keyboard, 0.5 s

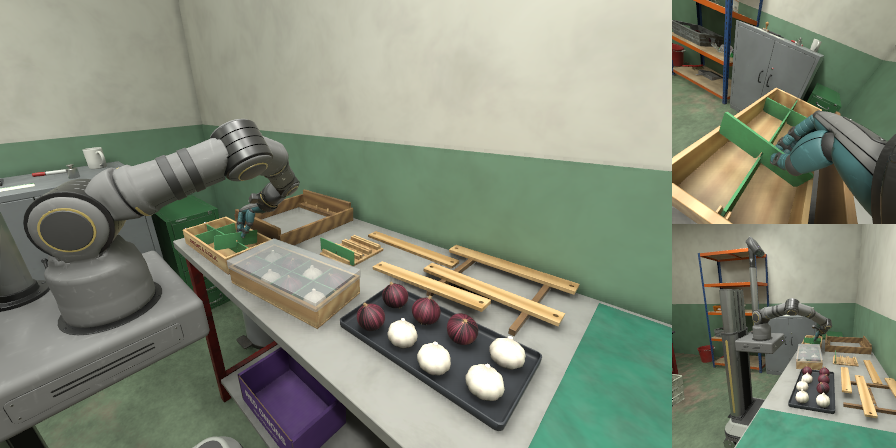R -295 379 861, -34 90 -26, -71 -6 71, 0, tips 13 34 104, 17 45 105, 4 45 105. Base. Camera 1204, -2 38 92, 100 4 0

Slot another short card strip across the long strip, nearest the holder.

> f5 s1 i2 q3 j1
